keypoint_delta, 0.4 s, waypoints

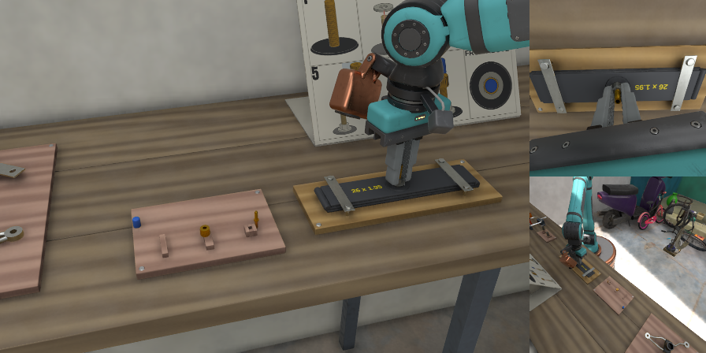R 198 460 674, 0 100 0, -90 0 -44, 12. Camera 504, -1 57 82, 100 1 0

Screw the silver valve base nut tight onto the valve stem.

R500500499494500472506500531
